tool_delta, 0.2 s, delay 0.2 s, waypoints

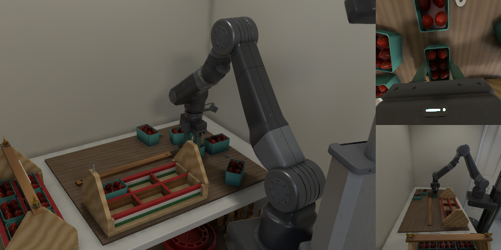R 55 769 1344, 0 100 0, 57 0 -82, 55. Base. Camera 834, 2 45 89, 100 -5 0

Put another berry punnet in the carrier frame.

R500500462500501500495
